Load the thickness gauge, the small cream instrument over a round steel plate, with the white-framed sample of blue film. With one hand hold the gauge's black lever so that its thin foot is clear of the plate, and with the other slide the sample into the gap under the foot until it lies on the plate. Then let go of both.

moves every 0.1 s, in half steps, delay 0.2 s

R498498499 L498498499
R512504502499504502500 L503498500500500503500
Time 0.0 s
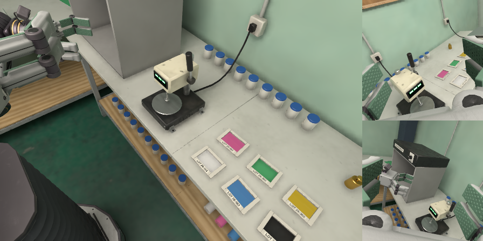C552 R444534314491508599600502509112e491605207 L434583389600507501500501400112e317659392

R530514507499512504500 L510500503501498506497
R557528513498520509500 L516502506501498506500
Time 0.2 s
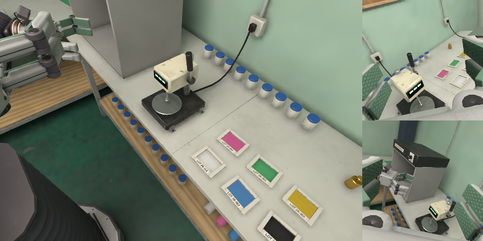C552 R445534314492508599600502508112e491605207 L434583389600507500500501400112e317659392

R580542520497528510500 L519504505499498507495
R593550523495534512500 L520504507501498508500
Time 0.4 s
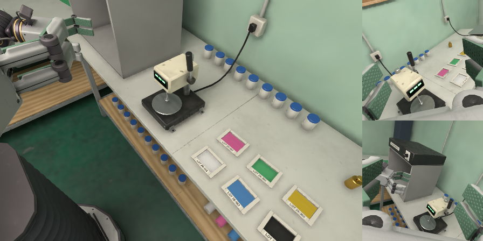C552 R449537315497508600600504503112e491606205 L436583390600510501501501400112e318658393

R597552524494536513500 L523504506499498510500
R596554523494538513500 L526506509499496510497
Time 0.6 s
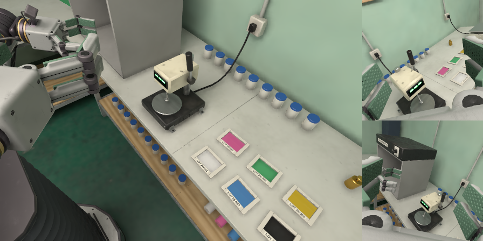C552 R458542318507510599599508493112e489607201 L438584391599512502502501400110e320657394

R596556523494538513500 L531506510500496513494
R594560521494538513500 L532506511501496514500
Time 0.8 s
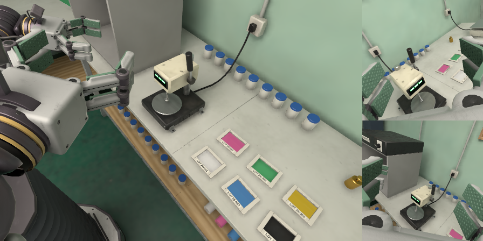C552 R469547320519513597597513480112e487608197 L441585391599516503502501400106e322655397

R593560520494538513500 L532506511500496513495
R588560519496538515500 L535508511500496513500
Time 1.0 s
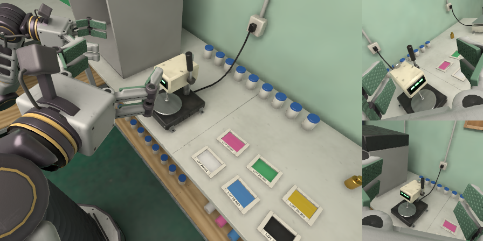C552 R479554323531516594593517467112e486608196 L445585393598521504504501400101e325652399

R584562518496538515500 L535508511498496514493
R581562515494538513500 L535508511500498516500
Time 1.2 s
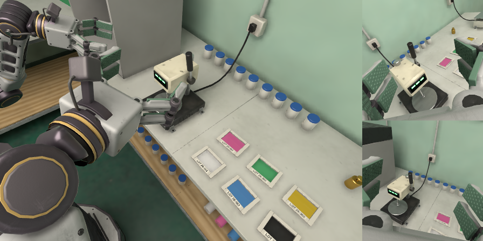C552 R489560325542519589587520454112e486609196 L449587394597525506505502400096e329650401

R579562514494540513500 L535508511501498514495
R575564513494540513500 L535508511501496514500
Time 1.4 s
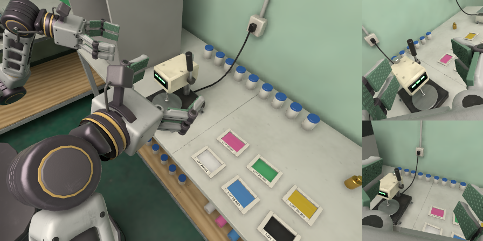C552 R497567327552523582579524443112e487611199 L453588395595531507507502400090e333647403

R572566513496538515500 L535508511500496516497
R569568511496538515500 L535506511498496514500
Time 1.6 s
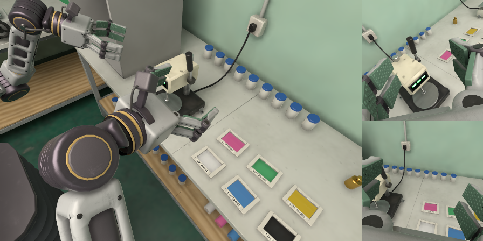C552 R506574329562528574569526432112e489613204 L457589397593536508507503400085e337644405

R565568510493540515500 L537506512500496513497
R562570510493540515500 L537508512500496513500
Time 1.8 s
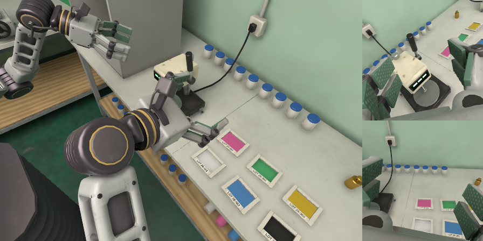C552 R511579330567531567561527426112e490616208 L460590397591540509508503400083e342642406

R559570510494538513500 L537508512501496514496
R556572508494538513500e507504545 L535508511500496516500e548478498
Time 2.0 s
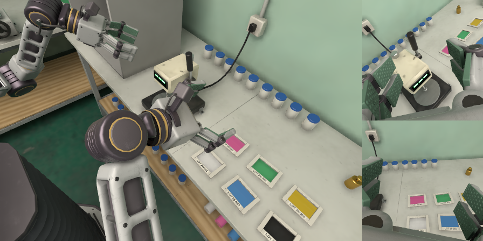C552 R520588331576538553545529416112e491618214 L465591399589545510510503401080e346639406

R550570505496538515500e513478537 L535506511500496516495
R547568503496538515500e516466531 L534506510500496513500
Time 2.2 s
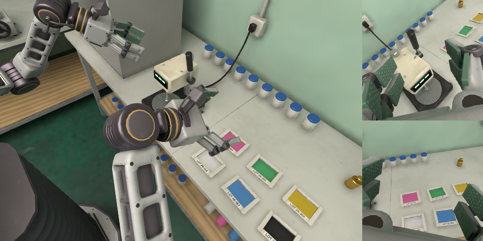C552 R525594332579541545536529411112e491620219 L468592400587549511511504401076e350636407

R546572502494536513500e513468537 L535506511500496513497
R543574502494536513500e511474543 L535508511501496514500
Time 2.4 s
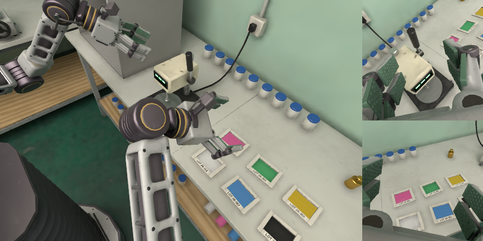C552 R531602333582546533521529407112e492618223 L472594401583554512512504401071e355634407

R540574502496536515500e510474547 L535506511501496514500
R537574500496536515500e507478550 L534506510500496513500
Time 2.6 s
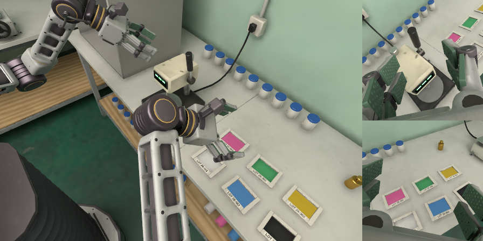C552 R536610333584551521507527404112e494615226 L476595403580558513513505401068e359631406

R533576498496536515500e506476552 L532506511500496513500
R528576497496536515500e504478555 L531506510500496513500
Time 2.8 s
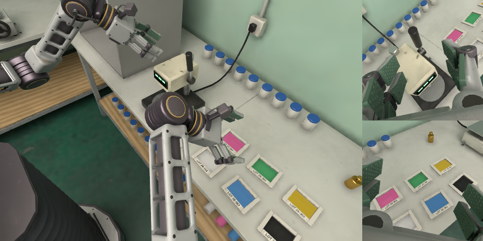C552 R542620333583556505489525404112e495612231 L482596404576563515514506401068e363628406

R527578496496536515500e501482561 L531506510500496513500
R524578496494536516500e499482564 L529504509501496511500
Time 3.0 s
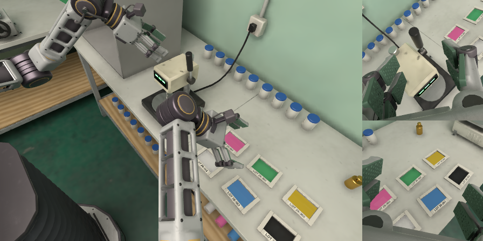C552 R546629333580560494476522406112e495610235 L485597406573567516515507401068e367625405

R521580497494536516500e495486566 L525504508501498511500
R518580494496536515500e492488569 L522504508501498508500
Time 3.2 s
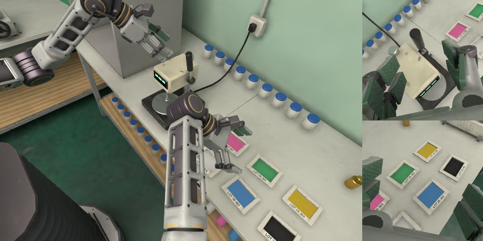C552 R548635333576563485465520408112e496608241 L488598406570569516516507402068e371622404

R514580493494536513500e487492572 L520502507499498507500
R512578492494534513500e483498577 L519504505499498507500
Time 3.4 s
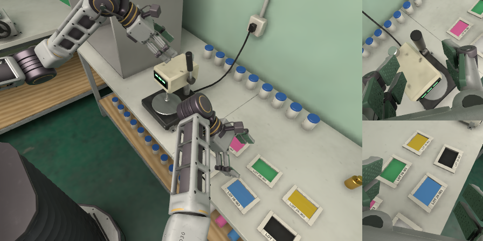C552 R551644333570567473452515414112e495606247 L491599407567572517517508402068e374620403

R511578493497534513500e476514579 L516500506499498507500
R506572492497532513500e470526577 L513502503501498506500
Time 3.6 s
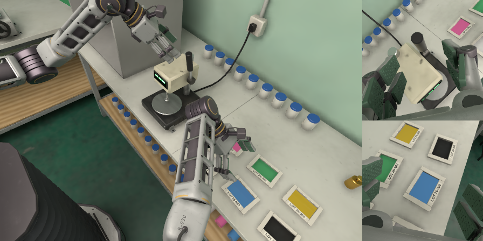C552 R553655332560569460437510423112e494605254 L494599408564575518517508402068e377618402

R504566493497526510500 L510500503501498506500
R501548493498520509500 L509502502501498506500
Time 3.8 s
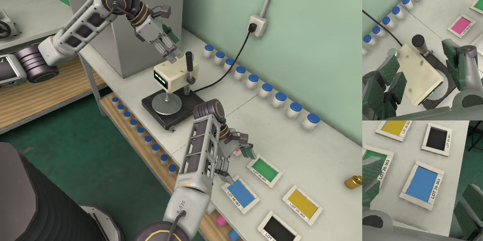C552 R555663331551571452428506431112e492606261 L496600409562577518518509402068e379616401

R499536494499514507500 L509498502
R498518496500508503500 L506498502
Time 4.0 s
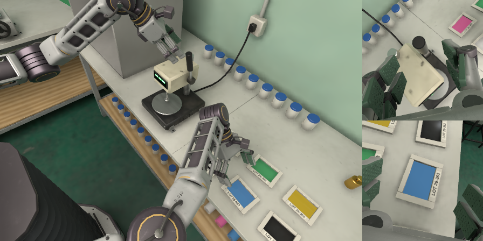C552 R556670330544572447422502438112e489609268 L498601409560578518518509402068e380614401

L500498500500500500500
R497498497 L497496500
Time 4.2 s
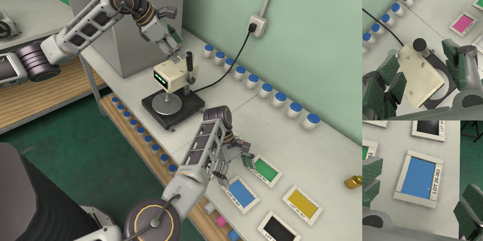C552 R556673330539573444419500442112e487610272 L499601410559578519518509402068e382613400

R497496497500500500500
hold
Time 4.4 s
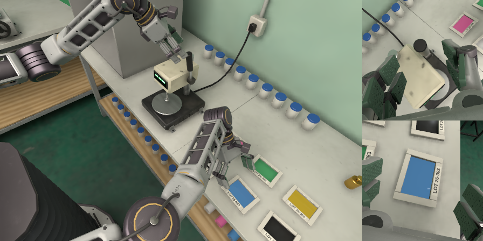C552 R556674330539573444418500442112e487611273 L499601410559579519518509402068e382613400

hold
hold
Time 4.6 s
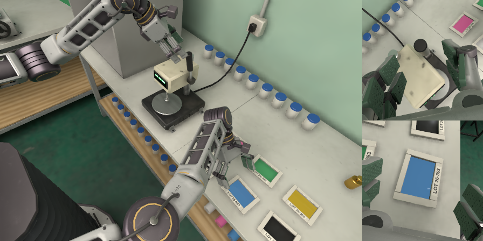C552 R556674330539573444418500442112e486611273 L499601410559579519518509402068e382612400

hold
R493494496 L495496496
R493492496 L494494498
hold
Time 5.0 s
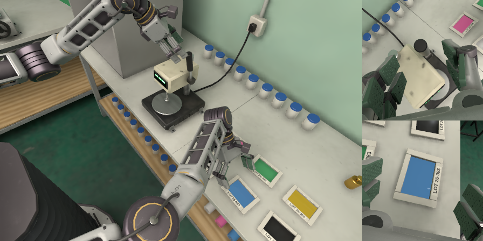C552 R556674330539573444418500442112e486611274 L499601410559579519518509402068e382612400

hold
hold
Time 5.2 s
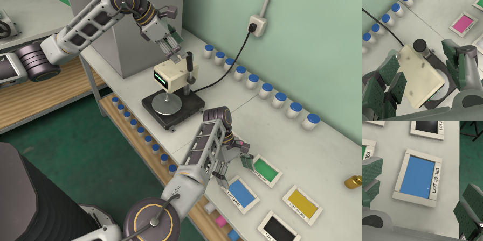C552 R555674330539573444418500442112e487611273 L499601410559579519518509402068e382612400

R498512496 L509512502
R501526493500498500500 L522526505500498500500
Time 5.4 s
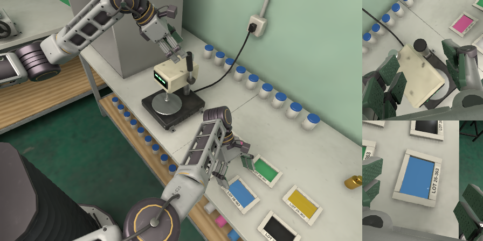C552 R555673330539573444418500442112e487611273 L499600410559579519518509402068e382612400

R502532491 L533540507499498502497
R504528493 L538540508
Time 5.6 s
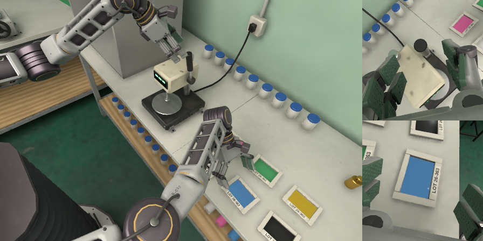C552 R556674330539573444418500442112e487611273 L500601410559578519518509402068e382612400

R501528493 L535540508500498500500
R498528493501498498500 L530536507
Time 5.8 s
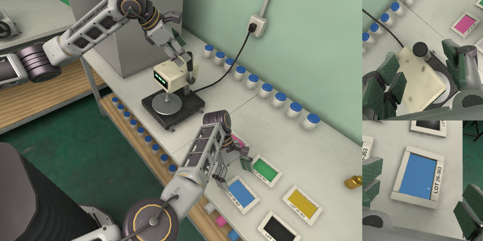C552 R556678329540573444419500442112e486613273 L503606411558579519519509402067e384613398

R498522493 L525530505
R499516494 L516520506
